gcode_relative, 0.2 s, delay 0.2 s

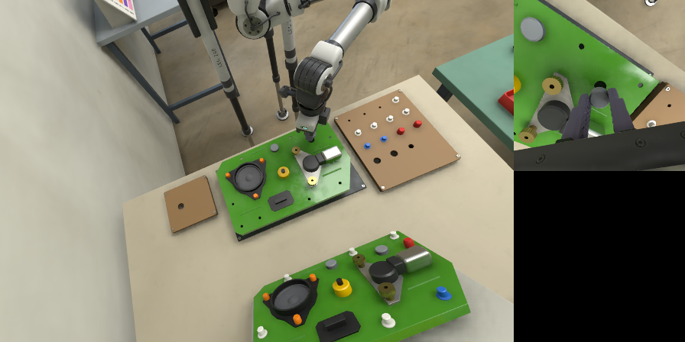R 616 4 79, 0 -1 -100, -69 73 0, 25. Base. Camera 964 -179 705, -44 -2 -90, 37 91 -20

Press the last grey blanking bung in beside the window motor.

G91 G1 X0.0 Y1.3 Z-14.1 A0.0 B0.0 C0.0 S0.3
